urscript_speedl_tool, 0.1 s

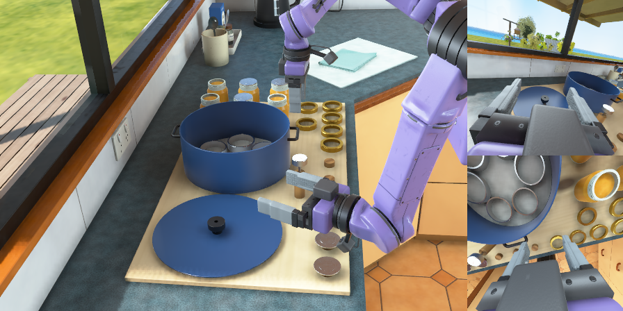R 126 651 1345, 0 100 1, 25 -1 97, 68. L 46 608 873, -83 0 56, 56 0 83, 94. Base. Camera 817, -3 51 86, 100 6 0

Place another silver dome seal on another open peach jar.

speedl(in_tool([-0.091, -0.257, 0.022, -0.01, 0.00, -0.07]), a=5) # right
rq_move(70) # right
speedl(in_tool([0.000, 0.000, 0.000, 0.00, 0.00, 0.00]), a=5) # left
rq_move(0) # left
set_base([0.000, 0.000, 0.00])
